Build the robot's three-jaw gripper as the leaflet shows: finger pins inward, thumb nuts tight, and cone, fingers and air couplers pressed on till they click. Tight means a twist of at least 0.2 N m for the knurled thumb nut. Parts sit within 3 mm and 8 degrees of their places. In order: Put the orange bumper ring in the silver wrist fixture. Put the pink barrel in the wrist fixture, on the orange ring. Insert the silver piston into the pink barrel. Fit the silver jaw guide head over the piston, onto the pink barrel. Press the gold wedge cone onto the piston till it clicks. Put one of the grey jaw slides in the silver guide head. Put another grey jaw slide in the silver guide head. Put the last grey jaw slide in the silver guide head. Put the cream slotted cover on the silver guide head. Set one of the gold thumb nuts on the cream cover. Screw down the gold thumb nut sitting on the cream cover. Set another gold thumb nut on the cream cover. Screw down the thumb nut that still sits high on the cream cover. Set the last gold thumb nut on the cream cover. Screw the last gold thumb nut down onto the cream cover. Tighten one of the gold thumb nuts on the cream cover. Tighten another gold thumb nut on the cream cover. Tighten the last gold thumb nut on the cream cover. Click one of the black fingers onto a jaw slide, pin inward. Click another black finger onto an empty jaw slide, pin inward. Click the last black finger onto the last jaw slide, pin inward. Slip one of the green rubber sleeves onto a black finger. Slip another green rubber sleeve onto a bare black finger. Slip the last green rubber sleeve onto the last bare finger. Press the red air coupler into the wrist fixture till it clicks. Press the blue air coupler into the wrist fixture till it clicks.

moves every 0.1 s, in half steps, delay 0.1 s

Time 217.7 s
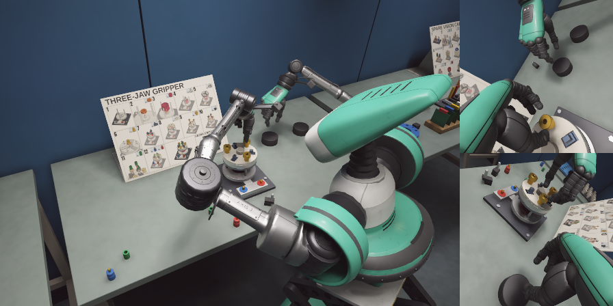C538 R543685525500600501423500436022t515522624i515572626m506544574r490540566l479539559e631669515 L514673487499600500494500400033t515477624i524429625m506429625r490460566l479461559e482636384

L497498499500456500500
L499498498500472500500
L500500500500486500500
L500500500500494500500
hold
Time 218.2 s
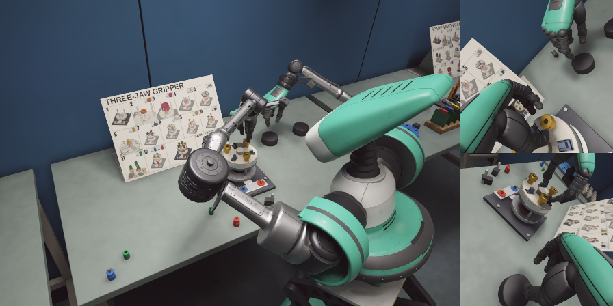C538 R543685525500600501423500436022t515522624i515572626m506544574r490540566l479539559e631669515 L514673487499600500523500403033t515477624i524429625m506429625r490460566l479461559e484629385

hold
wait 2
L503510501
L504522500500502500500
L506528501
L506524501
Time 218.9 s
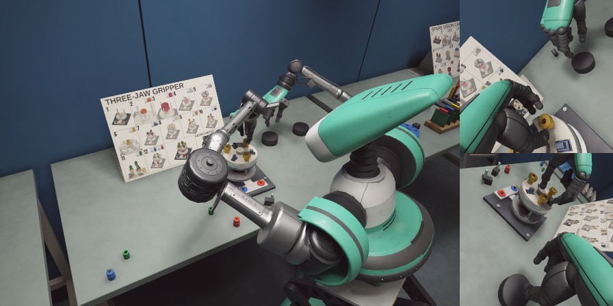C538 R543685525500600501423500436022t515522624i515572626m506544574r490540566l479539559e631669515 L514675487499600500523500403033t515477624i524429625m506429625r490460566l479461559e484630385

L503514501
L502506499
hold
Lt500498500i500502500m500502500
Lt500496500i500504500m500505500
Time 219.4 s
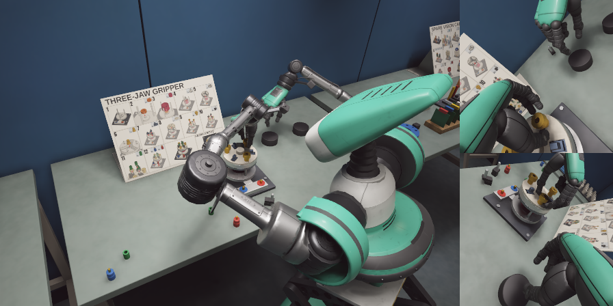C538 R543685525500600501423500436022t515522624i515572626m506544574r490540566l479539559e631669515 L515679487499600500522500403033t515477624i524429625m506429625r490460566l479461559e484632386

Lt500496500
Lt500496500i500504500m500505500
Lt500496500i500504500m500505500
Li500504500m500505500
Lt500501500i500504500m500500499
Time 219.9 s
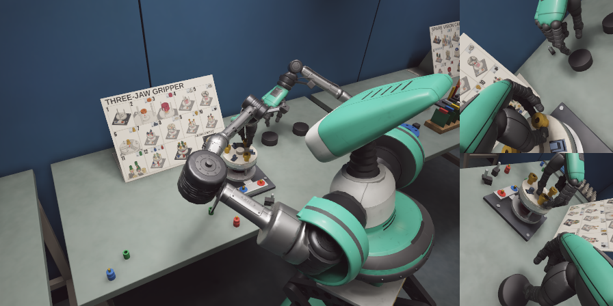C538 R543685525500600501423500436022t515522624i515572626m506544574r490540566l479539559e631669515 L515679487499600500522500403022t515473624i524435625m506436625r490460566l479461559e484632386

Li500504500m500499499
Li500504500
Lt501491498i499503499m500504499
Lt502478494i498508497m499510497r500499498l500500498
Li498508497r500500497
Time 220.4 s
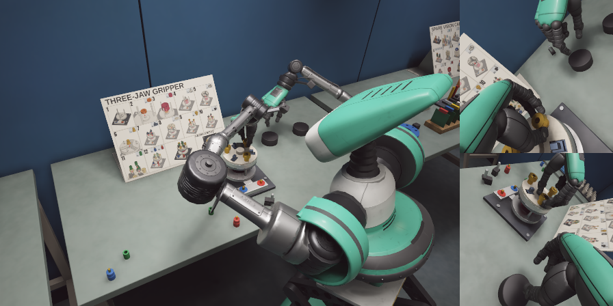C538 R543685525500600501423500436022t515522624i515572626m506544574r490540566l479539559e631669515 L515679487499600500522500403019t515472624i524439625m506437625r490460566l479461559e484632386

Lt502478492i498510496m500510496l501500497
Lt503474491i498512496m500512495r500500497
Lt503473489i498513495m500513494r500500497l501500498
Lr500500497l500500498
Lr500500497l500500498
Ll500500498
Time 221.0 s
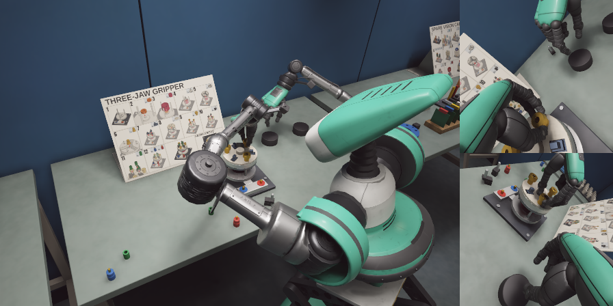C538 R543685525500600501423500436022t515522624i515572626m506544574r490540566l479539559e631669515 L515679487499600500522500403017t515470624i524439625m506437625r491460561l479461555e484632386

Lr499499498l500499498
L499498503
hold
Lt503471488i497513495m499514494r500499499l500499499
Lt504467486i497515494m499515493
Lt504463483i497517493m499517492r500499499l500499499
Lt505462481i497518492m499518491r500499499
L499498503500514500500
L501498502500538500500i496517493r500499499e490518492
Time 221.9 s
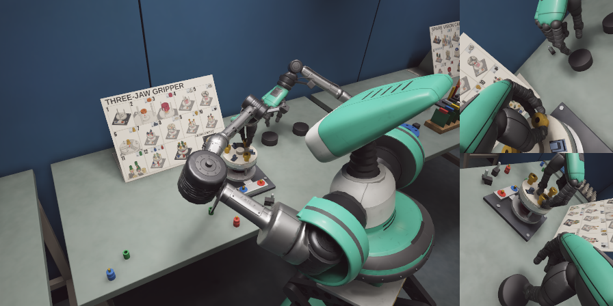C538 R543685525500600501423501436022t515522624i515572626m506544574r490540566l479539559e631669515 L515679487499600500522500403016t515470624i525440625m506438624r490458557l478458551e484632386

L501498502500556500500
L501498502500564500500
L503498501502566499500t500463482m499516492
L503498501502566499500e493540512
L504498500500564500500t494463482i495518492
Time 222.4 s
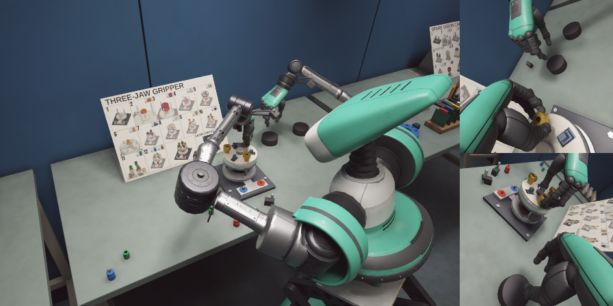C538 R543685525500600501423501436022t515522624i515572626m506544574r490540566l479539559e631669515 L514679487498600500477499403014t523469623i525439625m505440624r490458556l478458551e481640385

L503498501500564500500
L501498502500556500500t491465483i496519492
L500500500500498500500
Lt487466483
hold
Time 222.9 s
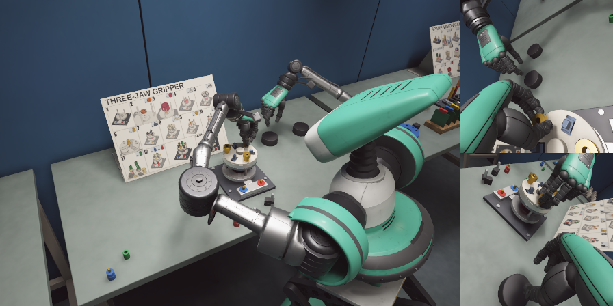C538 R543685525500600501423501436022t515522624i515572626m506544574r490540566l479539559e631669515 L515679487498600500442499419012t526467623i522440625m505442623r490458556l478458551e481646389

Lt487466483
Lt486466482
hold
L499498498500512500500
L497498499500526500500
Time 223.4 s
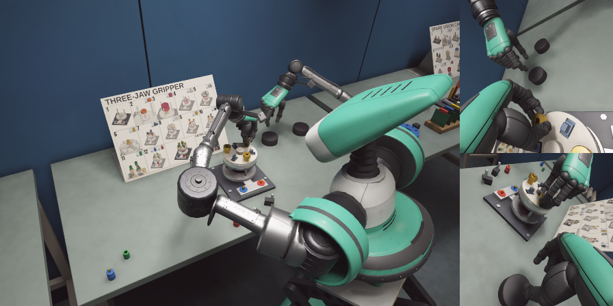C538 R543685525500600501423500436022t515522624i515572626m506544574r490540566l479539559e631669515 L515679487498600500447499415013t524468623i522439625m505440624r490458556l478458551e481646388

L497498499502530499500
L499498498500524500500
L497498499500516500500
Lt487467483i499515493m501517491
hold
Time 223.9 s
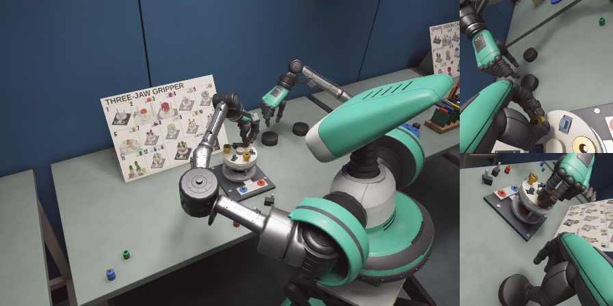C538 R544685525500600501423500436022t515522624i515572626m506544574r490540566l479539559e631669515 L516679486499600500432499427011t522466623i522443624m505439624r490458556l478458551e481649391

Lt488467483i499512495
Lt492469486i499509497m498516493
L492486503t495486495i499504498m499508497e503486501
L492472503t500501500i499500500m500501500
L493464504501494502500t499502500i499500499m500500499
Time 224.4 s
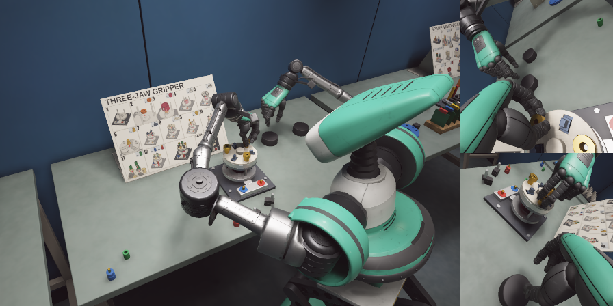C538 R543685525500600501423500436022t515522624i515572626m506544574r490540566l479539559e631669515 L516679486499600500431500427010t523466623i524443624m507438625r490458556l478458551e481648391

L495464503501486502500t498502500i499500499m500500499
L500482500500480500500t497506500i500494500m500495500r500501502l500501501
L502494499500476500500t496509501i501489502m500492501r500503503l500500503
L499498498500478500500t495508501i501490502r500502506l500501503
L499500498500486500500t496505501i500493501r500501504l501502506
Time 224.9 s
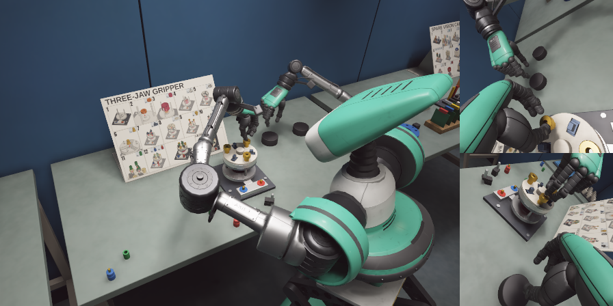C538 R543685525500600501423500436022t515522624i515572626m506544574r490540566l479539559e631669515 L515673487498600501441500419022t520472623i523437624m507433625r490459558l478459552e482644389

L500500500500494500500m499499500r500500503
Lt498501500r500500502l500500503
L502498499r500500502l500500502
Lr500500502
Lr500500502
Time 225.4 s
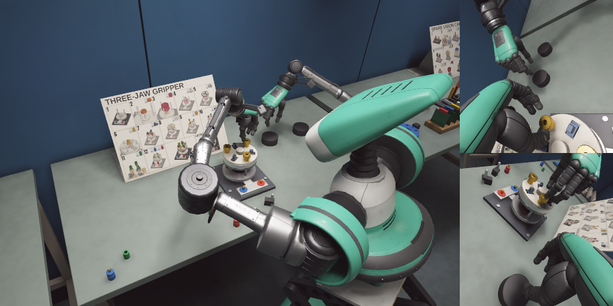C538 R543685525500600501423500436022t515522624i515572626m506544574r490540566l479539559e631669515 L515673487499600500447499415032t516477624i523430625m506430625r490460564l478461559e481643388

Lr500500502
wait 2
L500512500
L500522500
L500528500
L500526500e498502497
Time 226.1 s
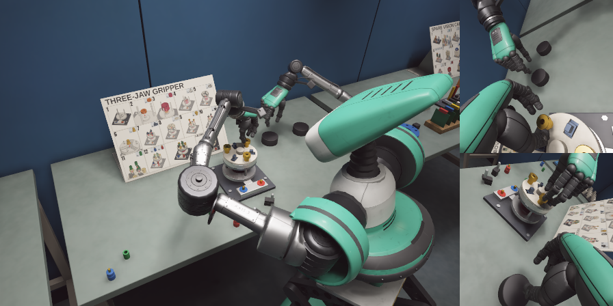C538 R543685525500600501423500436022t515522624i515572626m506544574r490540566l479539559e631669515 L515676487498600500447500415033t515477624i523430625m506430625r490460566l479461559e481644388

L502518499e499498498
Le499500498
hold
Lt500498500i500501500m500502500
Lt500496500i500503500m500504500
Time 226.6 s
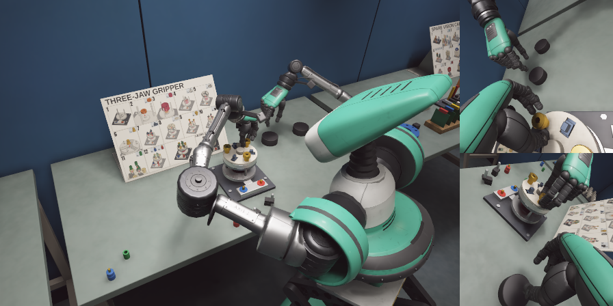C538 R543685525500600501423500436022t515522624i515572626m506544574r490540566l479539559e631669515 L515679487499600500447499415032t515477624i523430625m506430625r490460566l479461559e481645388

Lm500504500
Lt500497500i500504500m500504500
Lt499497500i500503500m500504500
Li500504500m500504500
Lt500502500i500504500m500505500
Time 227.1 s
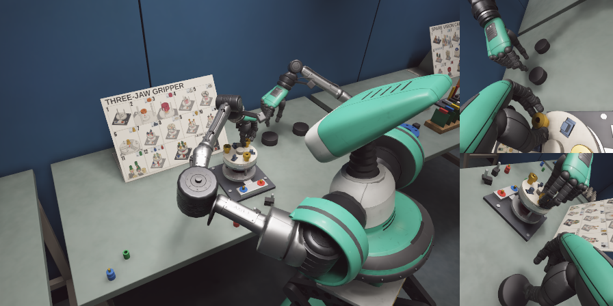C538 R543685525500600501423500436022t515522624i515572626m506544574r490540566l479539559e631669515 L515679487499600500447499415023t515473624i523435625m506436625r490460566l479461559e481645388

Lm500499500
Li500504500
Lt500499500i500499500m500502499
Lt501484496i499506498m500509497r500499499l500500499
Lt503469489i498514495m499516493r500500497l500500497
Lt504461482i497519492m499520490l501500497
Lt504463483r500500497
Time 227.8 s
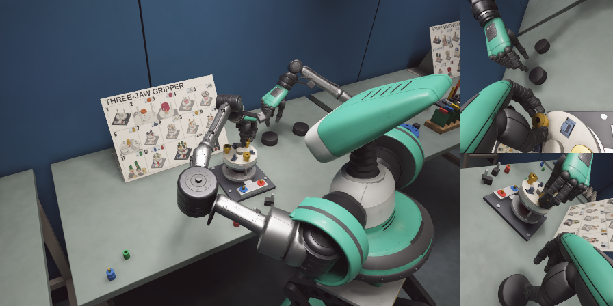C538 R543685525500600501423500436022t515522624i515572626m506544574r490540566l479539559e631669515 L515679487499600500447499415018t516471624i524439625m506438625r490460565l478461558e481645388

Lt504463483i497519492m499520490r500500497l501499498
Lr500500497l500500498
Lt503462482m495521490r500500497l500500498
Li496517493r500500497l500500498
hold
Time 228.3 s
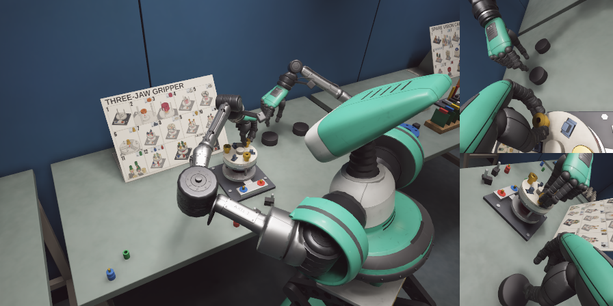C538 R543685525500600501423500436022t515522624i515572626m506544574r490540566l479539559e631669515 L515679487499600500447499415017t517471624i525440624m511438625r491460560l479460554e481645388

Lr499499498l500499498
L499500498500508500500
L499500498500518500500t503465484i498516494m495520490
L501498497500522500500t502471488i498513495m495517492r500499499l500499499
L502498499500522500500t502468486i498515494m496519491
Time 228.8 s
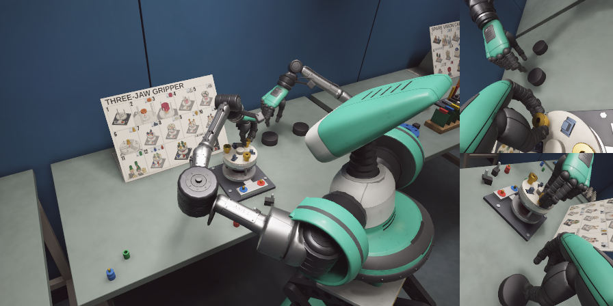C538 R543685525500600501423500436022t515522624i515572626m506544574r490540566l479539559e631669515 L515679487498600500442499419017t517471624i523439625m509438625r490459557l478459552e481646389

L500500500500522500500t501469487m498518491r500499499l500499499
L500500500500524500500t500473490i498512496m499515493r500499499
L500498500500524500500r500498499
L502500499500522500500t499470487i497514495m498516492
L499500498500522500500t498466485i497516494m499518491
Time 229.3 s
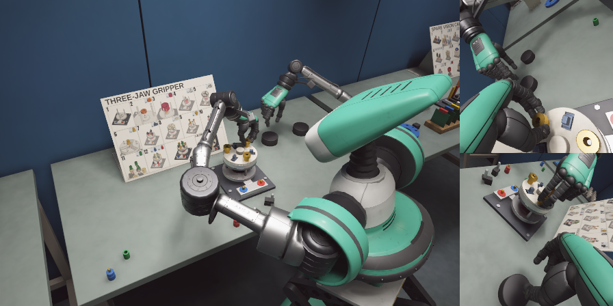C538 R543685525500600501423500436022t515522624i515572626m506544574r490540566l479539559e631669515 L515679487498600501427499432016t520471624i524439625m506439625r490458556l478458551e482649392

L500500500500522500500t498463482i497518492m499519490
L500500500500522500500
L500498500500522500500t496464483
L501498502500522500500i497519492m505514492e512496518
L501498502500524500500
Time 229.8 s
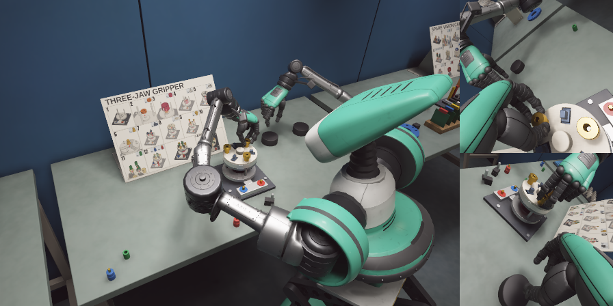C538 R543685525500600501423501436022t515522624i515572626m506544574r490540566l479539559e631669515 L515679486499600501415499448012t521468623i524439625m500443623r490457556l478458551e484651396

L503498501500524500500t493466483m505515492
L502498499500522500500
L502498499498516501500t489465483
L501498497500500500500
L501498497t485464482i496518493m498515492
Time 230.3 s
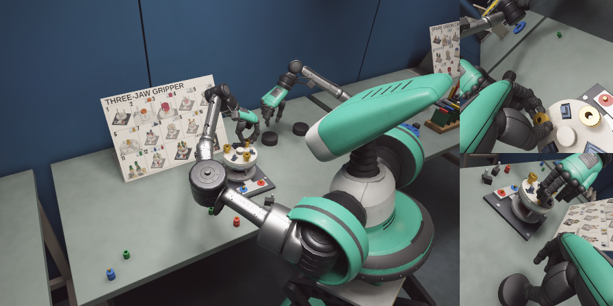C538 R543686526500600500423500436022t515522624i515572626m506544574r490540566l479539559e631669515 L515679487499600501407499464014t526469623i525439625m508441624r490457556l478458551e487651401

hold
hold
hold
L504498495498506501500t488463481m498516492
L504498495498512501500
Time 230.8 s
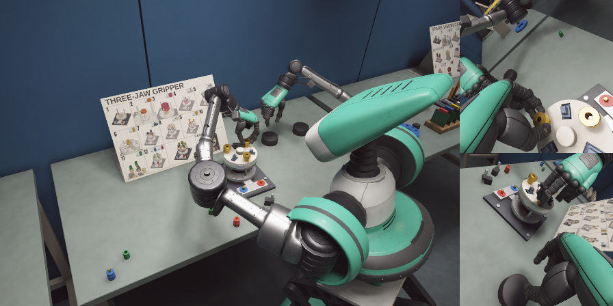C538 R543685525500600501423500436022t515522624i515572626m506544574r490540566l479539559e631669515 L515679487499600501408500461015t522470624i524438625m507440624r490457556l478458551e487651400

L504498495498514501500
L504498495500510500500
hold
L504498495500504500500
hold
hold
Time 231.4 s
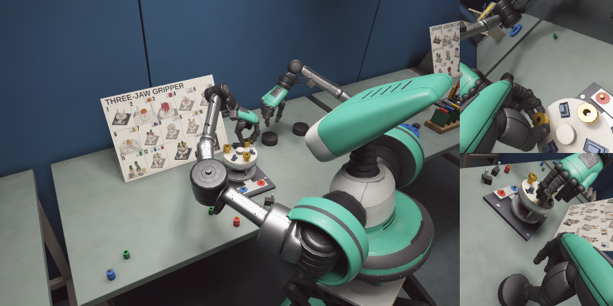C538 R543686526500600501423500436022t515522624i515572626m506544574r490540566l479539559e631669515 L515679487499600500406499467015t520469624i524438625m505441624r490457556l478458551e488651402

L502498499500500500500
hold
hold
hold
L502498499500500500500t489464482
hold
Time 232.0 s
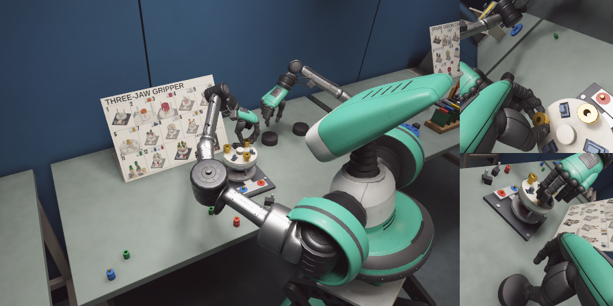C538 R543685525500600501423500436022t515522624i515572626m506544574r490540566l479539559e631669515 L515679487499600500406499466015t520469624i524438625m505441624r490457556l478458551e488651402

hold
hold
R493504512499506498500t500503500i500497500 L503500498500498500500t491474489i498514495m500512495
R485508529496512498500t501504499i501494499r500500499 L505500497500492500500t497492498i499504499m500504499
R474508548492520495500t500502500i500497500r499500500 L505500497500490500500t500501500i500499500m500499500
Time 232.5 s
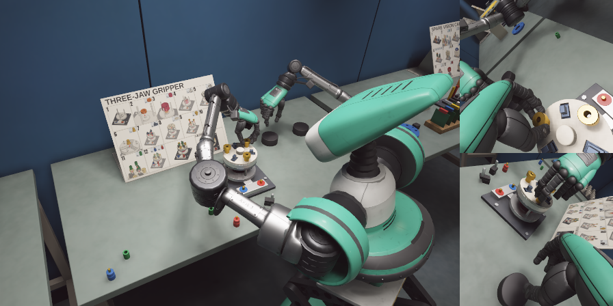C538 R543686526501600500422501437021t515522624i515572626m506544574r490540566l479539559e630669515 L515679487499600501407499464015t520470624i524438625m505440624r490457556l478458551e487651401

R465506560491526494500t500503499i500496499 L503500498498492501500i500498500m500499500
R462504570491530494500t501508499i501492498m500500498r500501498l500501498 Lt500500499i500497500m500498500
R459504574491530494500t500499500i500501500m500500501r501500500l501500500 Lt500501499i500497500m500498500
R458506575490532495500m500500501 Lt499504500i500494500m501493500r500501502l500501501
R458510575491532497500r500500501l500500501 L499496498t496505500m501491500r500502504l500502504
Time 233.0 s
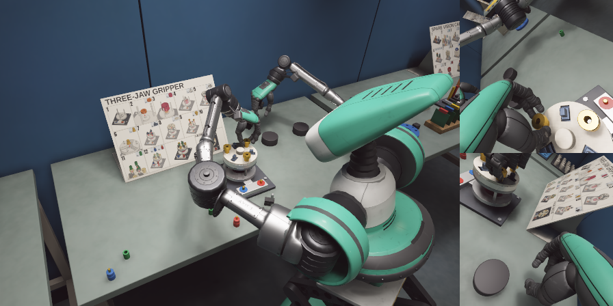C538 R533688544505599490409500459013t516527623i516566625m506544574r490540565l479539559e616668516 L515679487498600500409499459023t520474624i524435625m505437625r490457556l478458551e486651400

R461516573491530497500t500498501 L499480498t496503500i500496500m501493500r500503505l501503504
R464520566493528497500 L499464498500496500500t497502500i500497500m500496500r500501506l501501505
R475524547496520498500 L498460497500480500500m500498500
R487524528499512498500 L492468495502460499500r500499503l500500503
R493514512500506500500 L490478495500444500500r500500502e476478451
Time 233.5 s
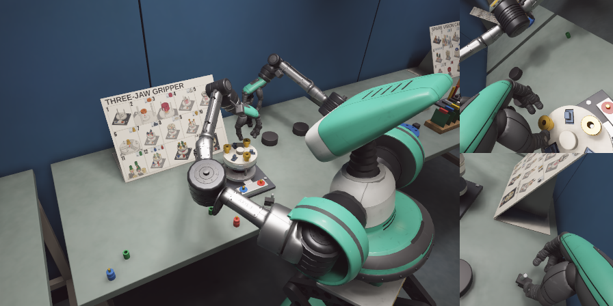C538 R525692559505598481402500480018t515524625i515569625m506544574r490540566l478539559e597662514 L515674486499600500411499454034t516478624i524429625m506428625r490459563l479461557e486648399

R498504504 L488486493500436500500r500500502l500500502e476474444
L490492492500434500500e480472446
L489494490503434501500r500501501
L487496491500432500500
L487494494500432500500
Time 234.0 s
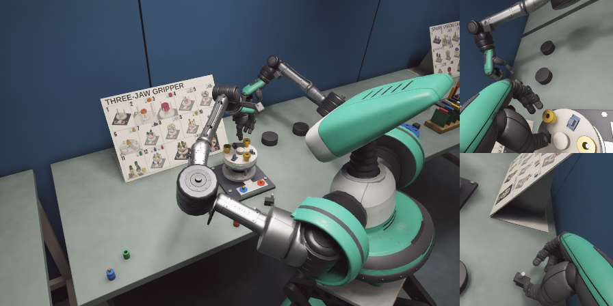C538 R524694560504598480402500482018t515524625i515569625m506544574r490540566l478539559e595661513 L512670484498600500454499411035t516479624i524428625m506428625r490460566l478461559e481642386

L488496493500432500500
L488498493500432500500e506458477
L487498491500432500500e514452489
L488496493500432500500
L488500493500432500500
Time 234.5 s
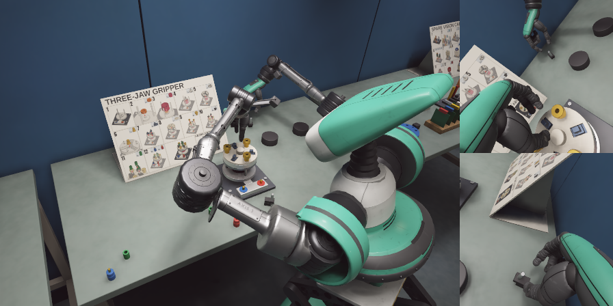C538 R524694560504598480402500482018t515524625i515569625m506544574r490540566l478539559e595661513 L508669483499600500514500401035t516479624i524428625m506428625r490460566l478461559e482632380

L487498494501432502500
L488498493500432500500
L490498492500432500500e530464528
L488500493500432500500
L488500493498432501500
